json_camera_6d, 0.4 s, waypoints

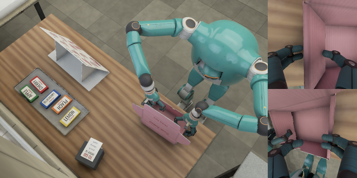R 135 113 1491, 31 68 67, -72 -29 62, 44, tips 0 -31 130, 12 30 131, -12 29 131. L 276 239 1490, -32 61 73, -76 -62 18, 47, tips 0 34 131, 12 -30 131, -12 -31 131. Base. Camera 1479, -1 -45 -89
{"right": {"position": [0.135, 0.113, 1.491], "rotation": [-0.618, 0.677, -0.401, -0.725, -0.292, 0.624], "gripper": 0.044, "thumb": [0.000, -0.031, 0.130], "index": [0.012, 0.030, 0.131], "middle": [-0.012, 0.029, 0.131]}, "left": {"position": [0.276, 0.239, 1.490], "rotation": [-0.562, 0.494, -0.664, -0.761, -0.623, 0.181], "gripper": 0.047, "thumb": [0.000, 0.034, 0.131], "index": [0.012, -0.030, 0.131], "middle": [-0.012, -0.031, 0.131]}, "base": [0.000, 0.000, 0.000]}

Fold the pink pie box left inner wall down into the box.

{"right": {"position": [0.136, 0.118, 1.503], "rotation": [-0.617, 0.678, -0.398, -0.718, -0.280, 0.637], "gripper": 0.050, "thumb": [0.000, -0.031, 0.130], "index": [0.012, 0.030, 0.131], "middle": [-0.012, 0.042, 0.137]}, "left": {"position": [0.276, 0.242, 1.491], "rotation": [-0.563, 0.495, -0.662, -0.761, -0.623, 0.181], "gripper": 0.041, "thumb": [0.000, 0.033, 0.130], "index": [0.012, -0.025, 0.131], "middle": [-0.012, -0.026, 0.131]}, "base": [0.001, 0.000, 0.000]}
